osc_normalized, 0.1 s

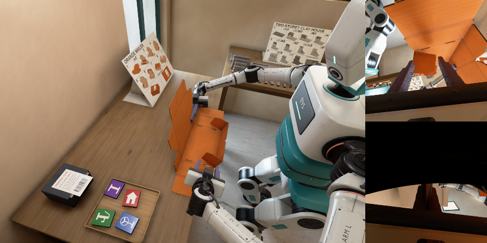R 540 -94 859, 0 100 -6, -98 1 21, 3. L 409 155 862, -1 -83 -56, 99 -7 9, 64. Base. Camera 433 607 1547, 15 -69 -71, -96 -26 6

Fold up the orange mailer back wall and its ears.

[-0.002, 0.000, -0.002, 0.000, 0.000, 0.000, 1.00, 0.169, 0.056, 0.030, 0.072, -0.168, -0.151, 0.49, 0.000, 0.000, 0.000]
